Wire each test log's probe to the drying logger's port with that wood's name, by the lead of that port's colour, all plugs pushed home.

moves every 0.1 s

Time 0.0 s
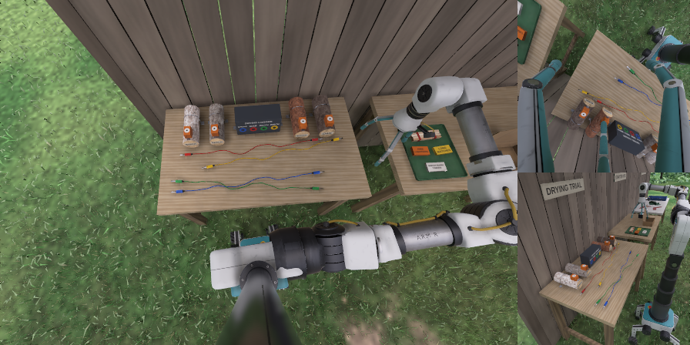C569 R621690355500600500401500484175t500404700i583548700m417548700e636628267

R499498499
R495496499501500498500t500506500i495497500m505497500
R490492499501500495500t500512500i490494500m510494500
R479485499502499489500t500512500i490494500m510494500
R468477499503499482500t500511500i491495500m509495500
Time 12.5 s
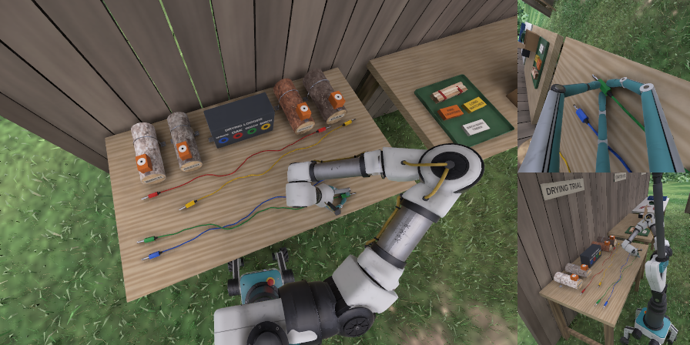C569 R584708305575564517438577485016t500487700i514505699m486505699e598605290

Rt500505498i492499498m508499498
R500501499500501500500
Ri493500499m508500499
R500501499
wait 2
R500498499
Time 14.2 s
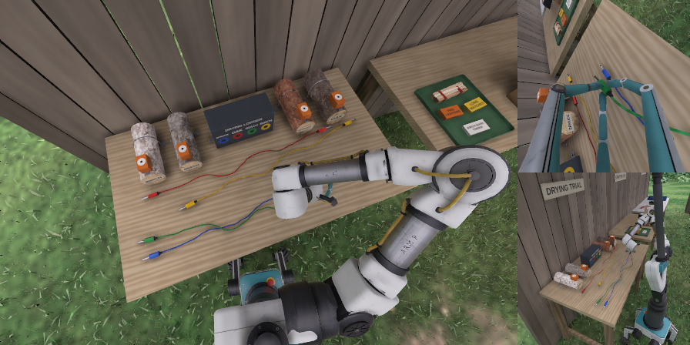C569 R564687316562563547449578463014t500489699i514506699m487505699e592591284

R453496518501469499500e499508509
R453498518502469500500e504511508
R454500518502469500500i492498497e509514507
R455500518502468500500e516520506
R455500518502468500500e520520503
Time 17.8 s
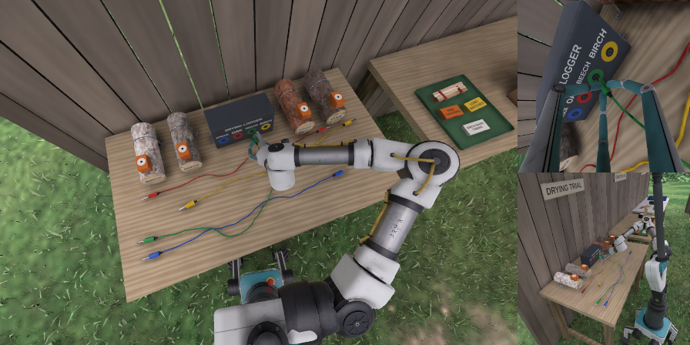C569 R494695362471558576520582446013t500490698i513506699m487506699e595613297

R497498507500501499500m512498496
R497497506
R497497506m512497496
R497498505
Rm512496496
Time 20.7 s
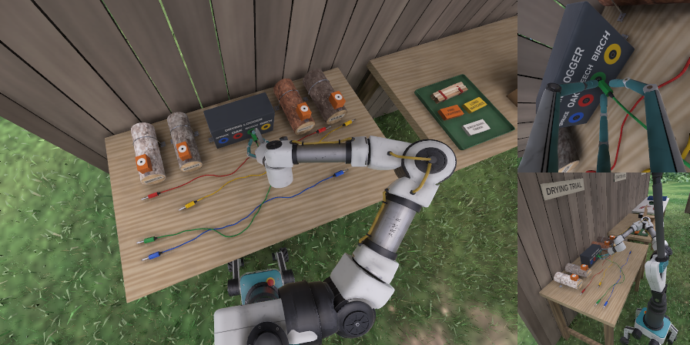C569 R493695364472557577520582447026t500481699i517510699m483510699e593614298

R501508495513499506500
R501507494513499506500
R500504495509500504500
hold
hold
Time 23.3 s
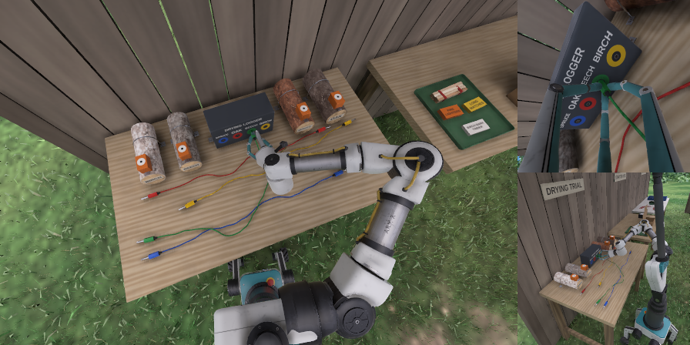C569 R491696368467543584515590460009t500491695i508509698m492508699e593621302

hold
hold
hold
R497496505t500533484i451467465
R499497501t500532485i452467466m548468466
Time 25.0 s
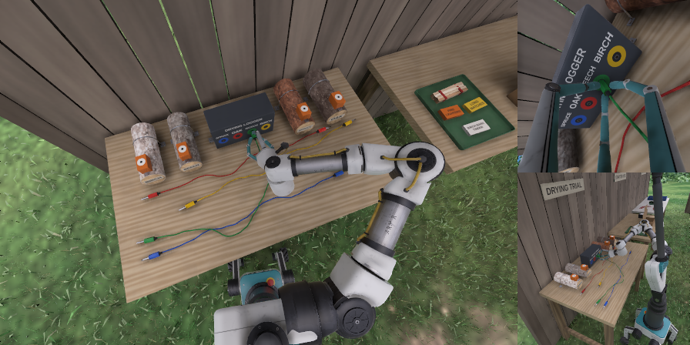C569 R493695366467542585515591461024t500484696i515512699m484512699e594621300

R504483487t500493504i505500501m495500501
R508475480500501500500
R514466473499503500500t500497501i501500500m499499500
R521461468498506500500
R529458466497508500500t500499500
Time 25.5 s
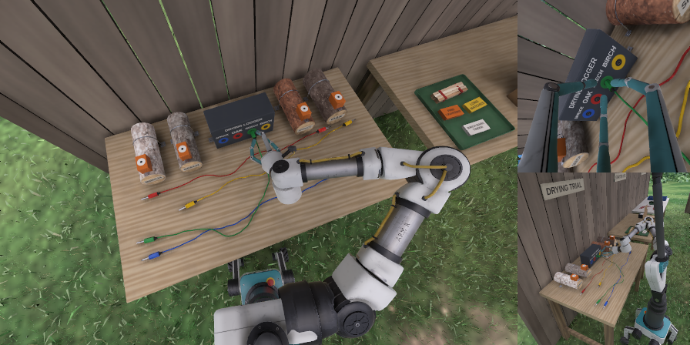C569 R499683356471543586512590459031t500478699i519512699m481511699e600614294

R537459465496510500500
R545463468495511500500
R552468472495512500500
R557473477494513500500
R560475480494514500500
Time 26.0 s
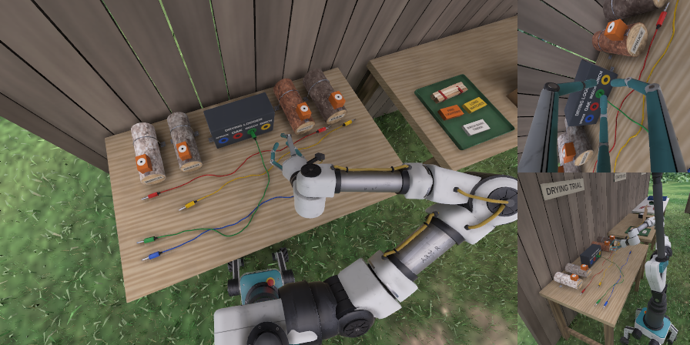C569 R522669344486549586504587451032t500478699i519512699m481511699e616608277

R557477482495513500500
R552480484495512500500e537524462
R540485487496509500500
R527490491497506500500
R513493495
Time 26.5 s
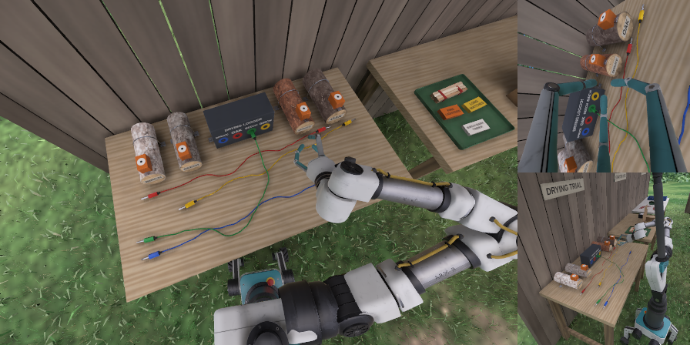C569 R542663339497555584496584445032t500478699i519512699m481511699e630616262

R504496498500502499500
R500498499
hold
hold
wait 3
R500499499
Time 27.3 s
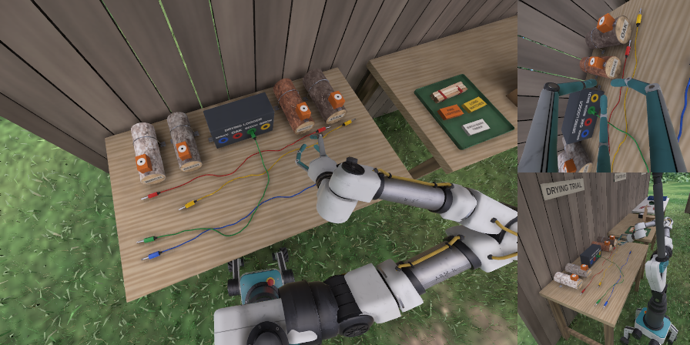C569 R543662339499555584496584445032t500478699i519512699m481511699e630616261

hold
hold
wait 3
R500498499
R501498500500501500500
R504497500
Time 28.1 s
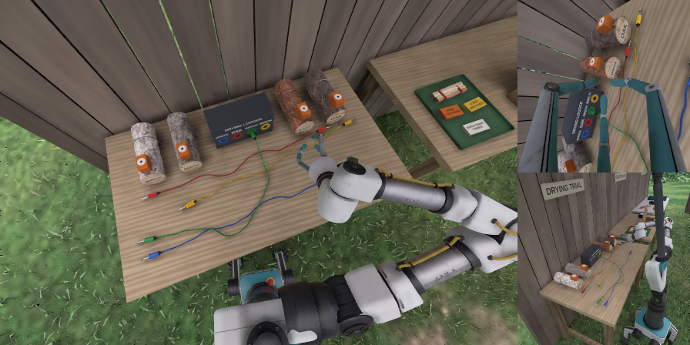C569 R543662339499555584496584445032t500478699i519512699m481511699e631616261

R506497501500502500500
R509497501500503500500e506505492
R511496501501504500500e505501490
R513496502501504500500e506502488
R516495502501505500500e508504487
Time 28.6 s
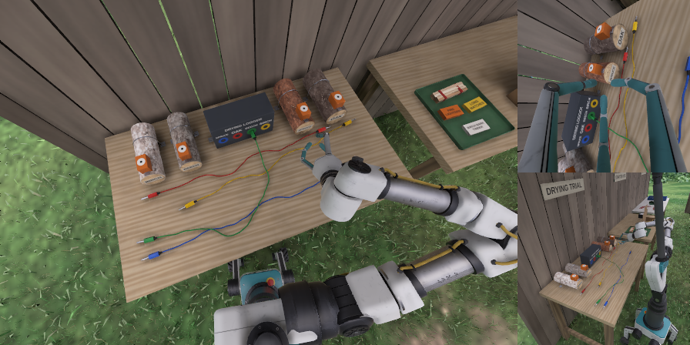C569 R548661340503554584494584446032t500478699i519512699m481511699e632616258

R518495502500505500500e508505486
R520495502500506500500e508505486
R521495502500506500500e508507486
R523495502500507500500e508507486
R525495502500507500500e509508484
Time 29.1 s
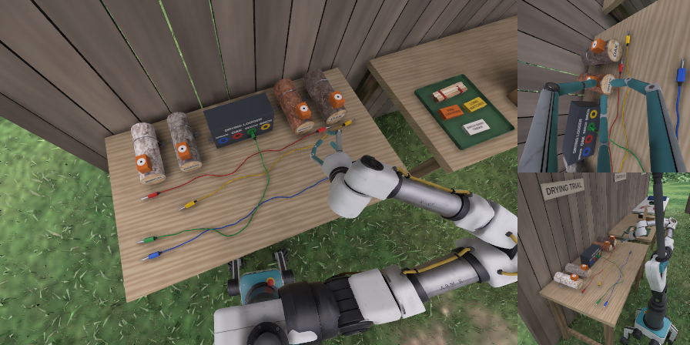C569 R558660341510554584489584447032t500478699i519512699m481511699e635617252

R526495501500508501500e509509484
R527496500500508501500e510510483
R528497500500508502500e509512483
R529498500500508502500e510514482
R528499500500508503500e508514484
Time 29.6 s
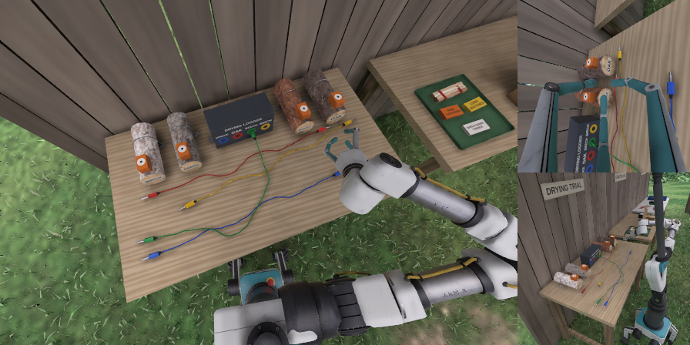C569 R571659342518555582480583449032t500478699i519512699m481511699e638620245

R528500500499508503500e509517485
R527501500499508503500e508517487
R526502499499508503500e508519488
R524503499499508504500e508520489
R522505499498507505500e507522491
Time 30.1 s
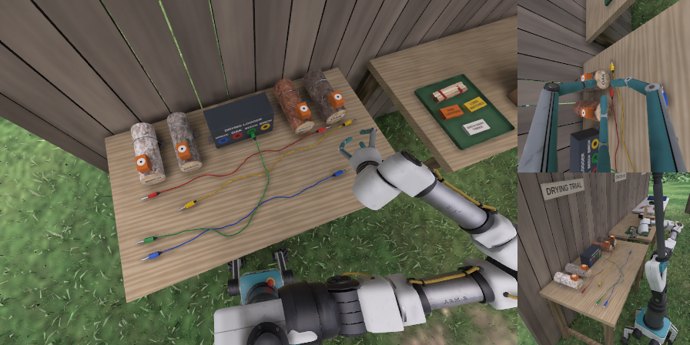C569 R584660342524557578470581450032t500478699i519512699m481511699e641626239

R520506499498506505500e507524492
R518507500498506505500e507524494
R515508501498505505500e505524497
R512510502498504505500e503523499
R509510502498504505500e503523501
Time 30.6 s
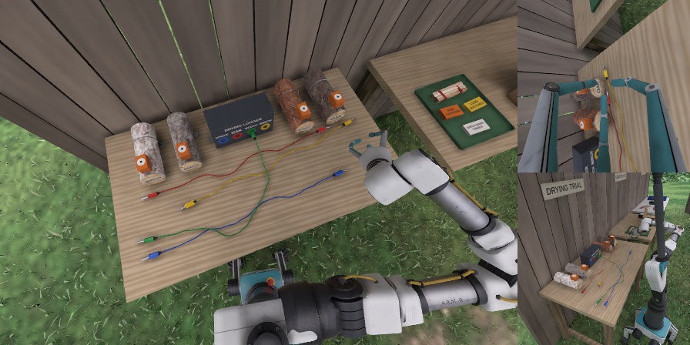C569 R593664343526562574459577450032t500478699i519512699m481511699e644635236

R506510503497503504500e502520504
R503509505497502504500e501518506
R500509506497501504500e500513506
R498509506497501504500e500511507
R496509506497500503500e499509508
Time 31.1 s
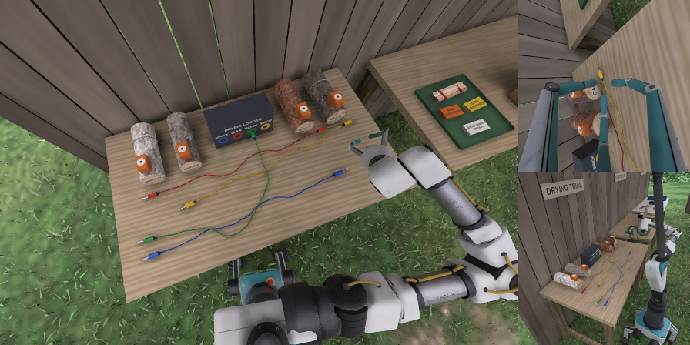C569 R594670345523567571453571448032t500478699i519512699m481511699e644644240

R494508507497500503500
R492507508498499502500e499509510
R491505508498499501500
R490504508498498500500e497507514
R489503509497498500500
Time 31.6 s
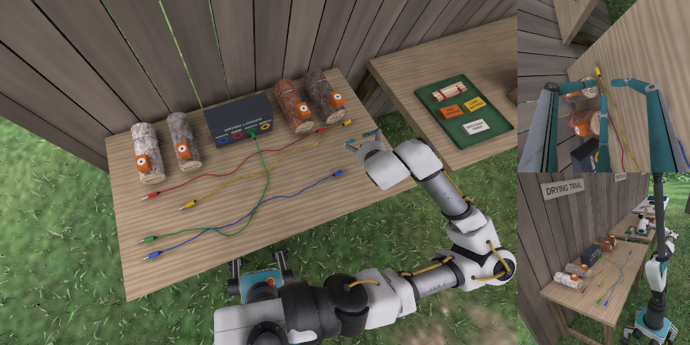C569 R591674349520570568451568445032t500478699i519512699m481511699e642650247

R489501509498498500500e496500514
R489500508498498499500e497492511
R489498508498498498500e498485509
R490496508498498498500e497486510
R491496507498498497500e496489511
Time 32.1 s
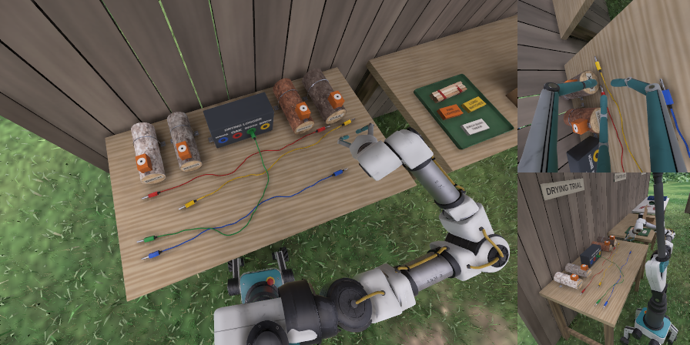C569 R587675353520572566454567441032t500478699i519512699m481511699e640648254

R492496507499498497500e496492510
R492494507499498496500e496490510
R494493505499498496500e496490508
R495492505499499496500e495490509
R497493505499499496500e498491506
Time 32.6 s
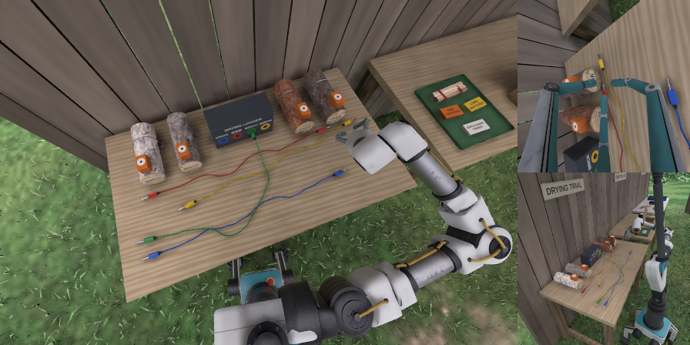C569 R584673356522572565460568438032t500478699i519512699m481511699e638643258

R498492504499500496500e497489506
R499491504500500496500e498489504
R500491503500500496500e497488504
R501491502500500496500e497490502
R501492502500500496500e497491502
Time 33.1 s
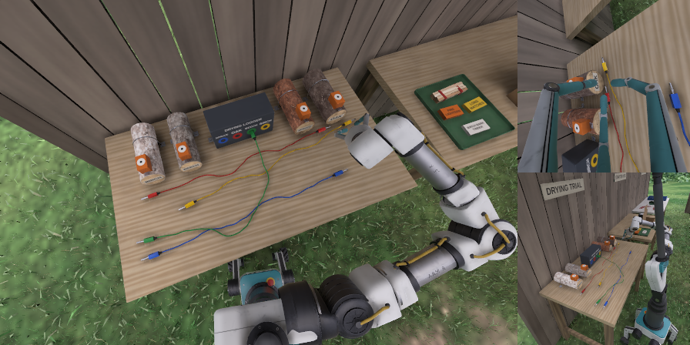C569 R585670358526572565463569438032t500478699i519512699m481511699e636637261

R502492502500500496500e497490501
R502492501500501496500e498490500
R502492501500501497500
R502493500500501497500
R502494500
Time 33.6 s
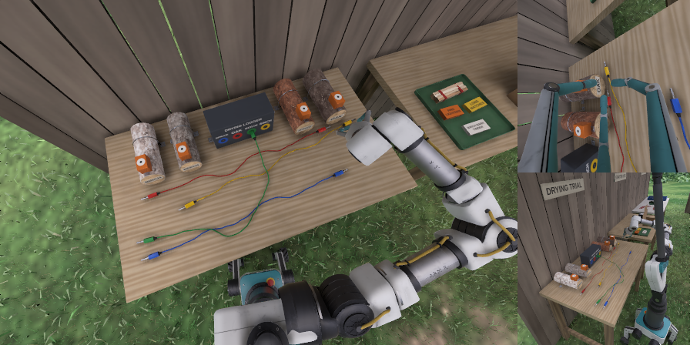C569 R586666358531570564467571438032t500478699i519512699m481511699e635633261

R502494500500500498500e499496499
R501495500500500498500e500495498
R501495499
hold
hold
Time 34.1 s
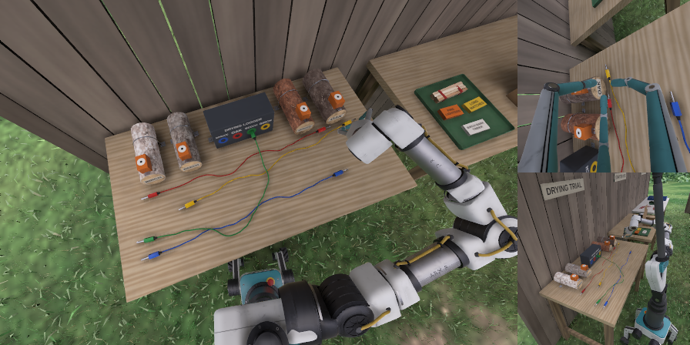C569 R587665359532570564469572438032t500478699i519512699m481511699e635631262

R499499499
hold
hold
R500505503
R502513508
R504528516
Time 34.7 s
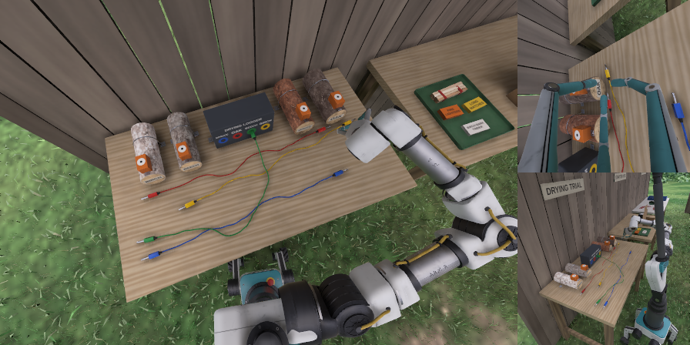C569 R588668361532570564469572438032t500478699i519512699m481511699e635632262

R507539523
R507547527
R506549529e496508511
R502545526
R499537522
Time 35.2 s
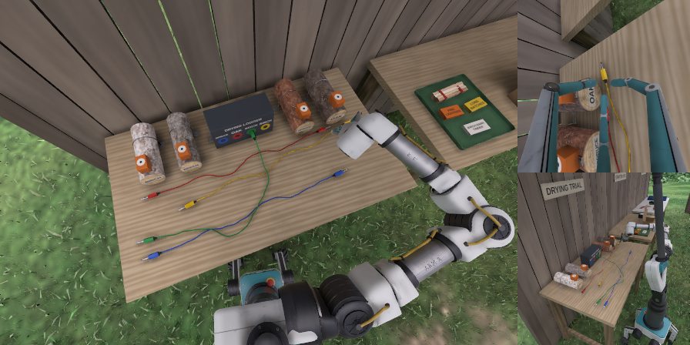C569 R590688373532570564469572438032t500478699i519512699m481511699e633635266

R498527515
R498517509
R499508504
R499502501
hold
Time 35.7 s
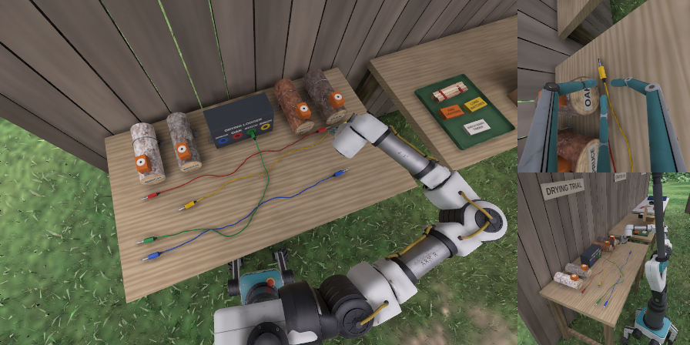C569 R590695376532570564469572438032t500478699i519512699m481511699e632636269

hold
R502502505
R505505511500499499500
R509510519
R511512523
R511513523
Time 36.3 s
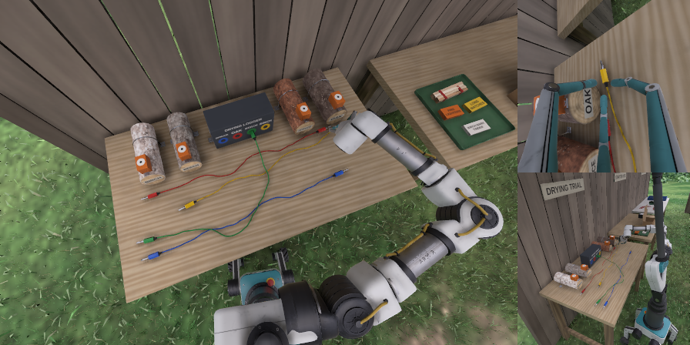C569 R593698382532570564470572437032t500478699i519512699m481511699e630637271

R509514520
R506514513
R503513506
R502510501
R502507498
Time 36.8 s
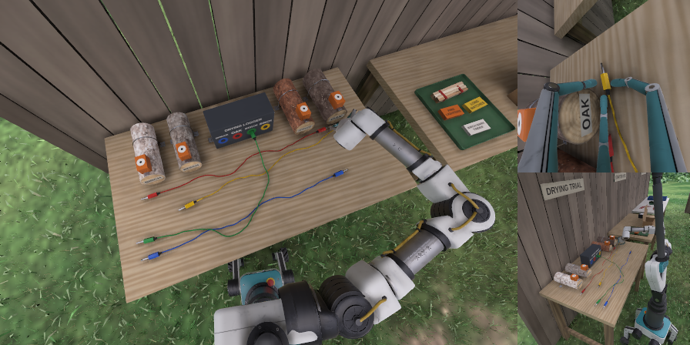C569 R596705388532569564470572438032t500478699i519512699m481511699e629639273

R504504492e505500493
R506501487
R508499483
R509498482i501500501
R507495482
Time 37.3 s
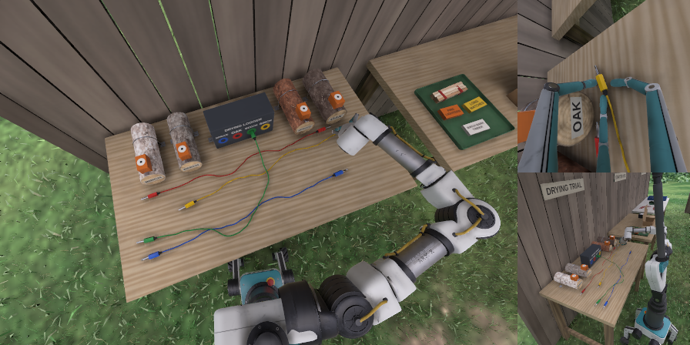C569 R599706384532569565470572438031t500478699i519511699m481510699e632640269

R505491483
R500483486500501500500
R495477489501504500500
R487479492502511499500
R480484494502520498500
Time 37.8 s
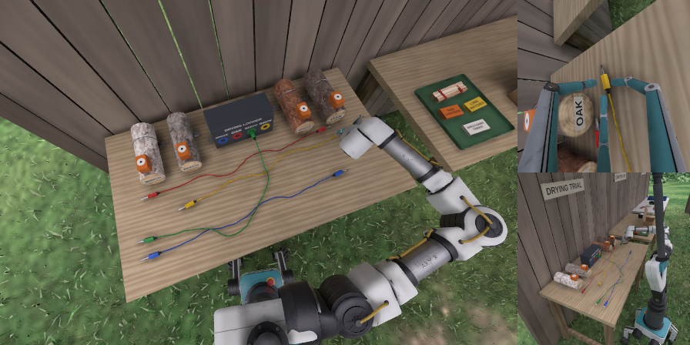C569 R599700378535569564467573440032t500478699i520511700m481511699e633639267

R475490496503526497500e465482549
R474492496503528497500e458481552
R478493496503526497500
R482493496502522498500
R489496497501514499500
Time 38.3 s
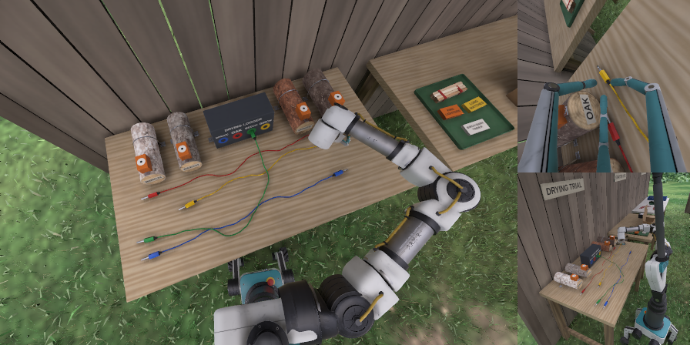C569 R591697376559565548450576459032t500478699i520511700m481511699e617632286

hold
hold
hold
R499499499
hold
R502500501
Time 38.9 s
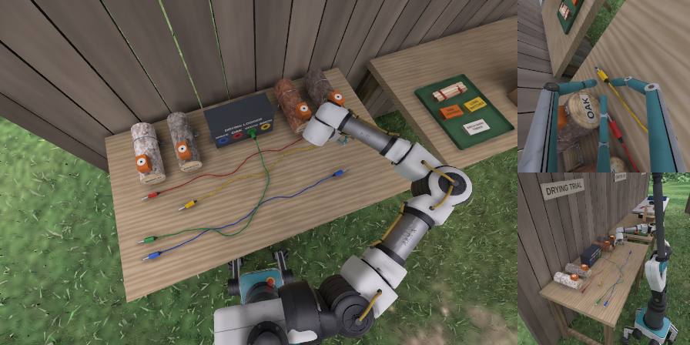C569 R591697375562564545448576462032t500478699i520511700m481511699e615632289

R505502504
R512506508500501499500
R517509511501502499500
R520511514
R520512514
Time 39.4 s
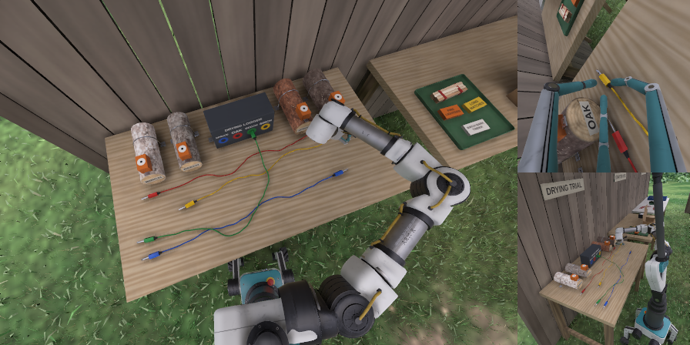C569 R596700379563564544448577463032t500478699i520511700m481511699e615634289

R517511511500501500500
R513511508
R508511505
R504509503
R502507501
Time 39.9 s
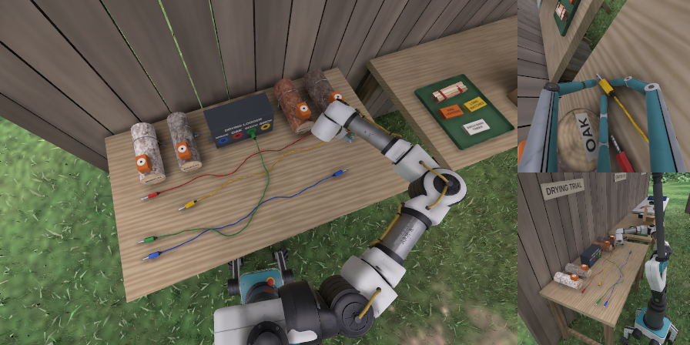C569 R602706383564564543447577464032t500478699i520511700m481511699e616636289

R500505500t500502500i497498499m502499500
R500503499t500504500i495497499m504498500
R500502499t500504500i495499500
R500502499t500504501i496499501m504499501
R500502499t500504501i496500501m504500501
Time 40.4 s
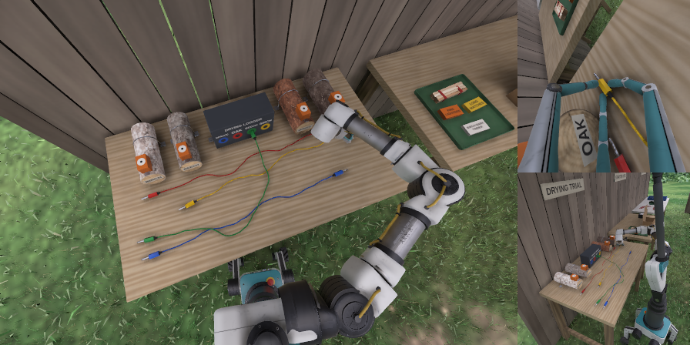C569 R602707384564564543447577464021t500482699i515507699m485507699e616637289

R500502499t500505500i496500501m504500501
R500503499t500506499i500502500m500503500
Rt500506500i500503500
Rt500503499i495501499m505501499
Rt500505498i491498498m509498498
hold
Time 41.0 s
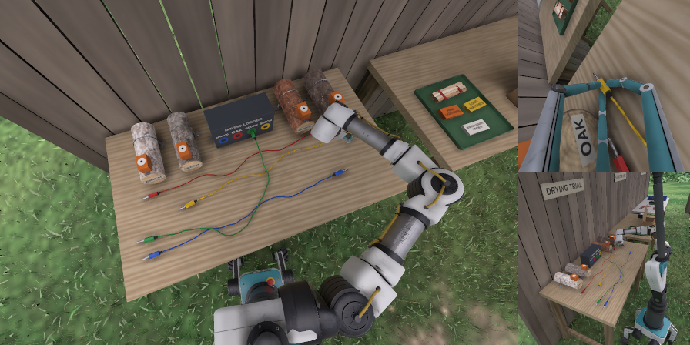C569 R602708384564564543448577464015t500487700i513504699m487504699e616638290

Rt500506498i491499498m508499498
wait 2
R500498499
R500494499
R498486497500499500500e501493498
R495477494500498500500
R488465488501494500500t500502500
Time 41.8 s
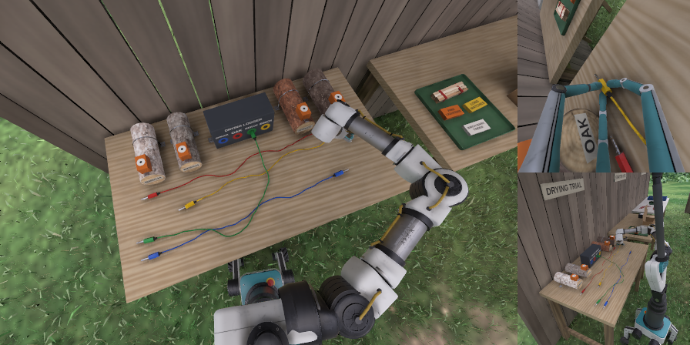C569 R602704382563564544448577463013t500490699i513506700m486505699e616635288

R483457481501491501500
R477450474501487501500
R473447470501485501500t500502499m509498498
R466451470501482500500
R462459471501480500500
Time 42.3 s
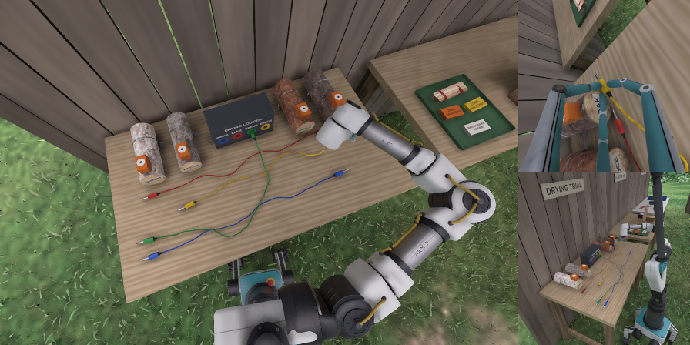C569 R591684373552564557455577455013t500490699i513506700m487506700e624630278

R454474474502476500500e513496480
R448487476502474501500e512500483
R443497478502472501500i491498497e510503486
R440502479502471501500e509506489
R439505481502470501500m509498497e508506490
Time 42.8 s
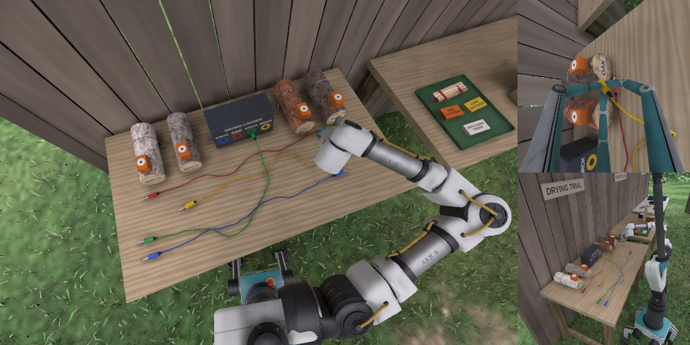C569 R567678364526562574475578443013t500490699i513506700m487506700e628629272

R439505481502470501500
R439505481502470502500
R439506482502470502500t500501500i490499497
R441507485502471502500
R445508488502473501500e502506501
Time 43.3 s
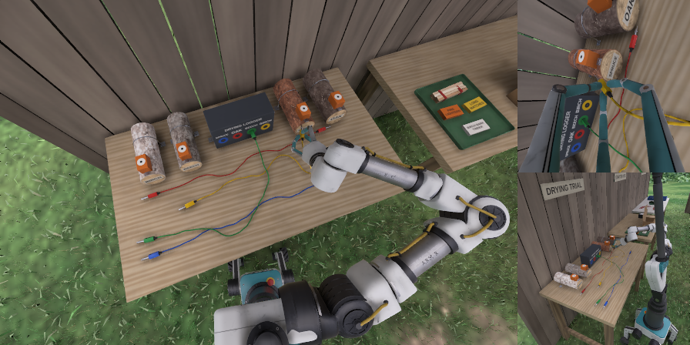C569 R538681358489560580500580440013t500490699i513506700m487506700e629632271

R451512495502477501500e497505506
R459516501501481501500e494505509
R466521507501486501500e492507513
R471522511501489501500e492506514
R474521512501490501500
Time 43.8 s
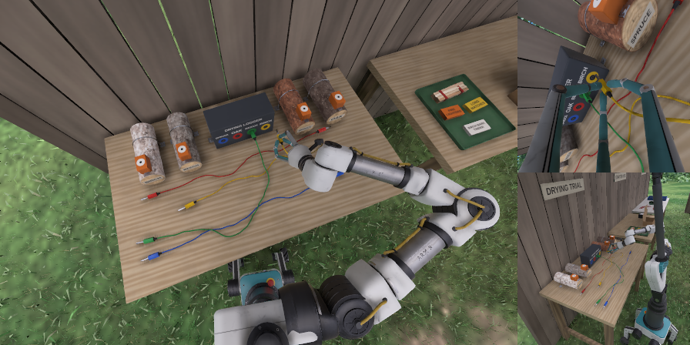C569 R518688358467558575516581444013t500490699i513506700m487506700e626633276

R477520511501492500500
R482516509500494500500i490499497
R487510506500496500500
hold
R497501500
